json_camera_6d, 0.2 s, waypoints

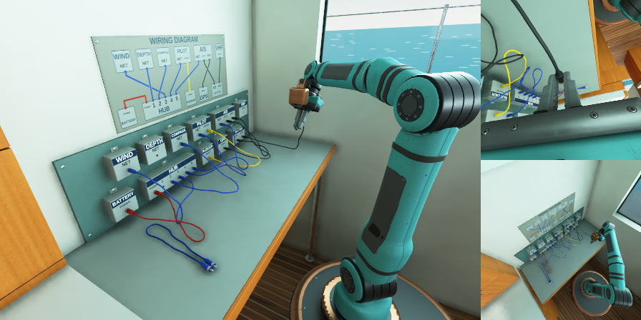R 235 -141 1012, -34 94 -1, 75 26 -61, 11. Camera 531, -4 -90 -44
{"arm": {"position": [0.235, -0.141, 1.012], "rotation": [0.572, 0.216, 0.791, 0.746, 0.264, -0.612], "gripper": 0.011}}

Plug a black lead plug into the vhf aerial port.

{"arm": {"position": [0.207, -0.167, 1.059], "rotation": [0.733, 0.309, 0.606, 0.496, 0.367, -0.787], "gripper": 0.000}}
